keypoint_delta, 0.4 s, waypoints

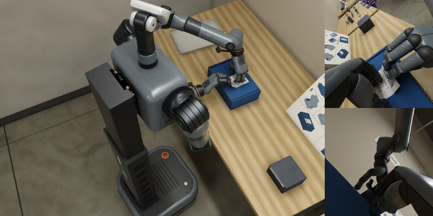R 271 1313 1000, 92 35 19, 31 -93 21, 0, tips 17 41 123, 24 54 124, 6 53 123, -13 49 121. L 313 1320 1034, -8 98 17, -46 -18 87, 39, tips 17 -19 123, 26 -73 124, 6 -75 124, -13 -40 67. Base. Camera 2219, -4 84 54, 100 5 0

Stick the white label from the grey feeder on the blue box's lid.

R497500499500500499500500499t500499500i500502500m500501500r500502500 L500509501495498507501502497t500500500i501492502m500497502r500500500
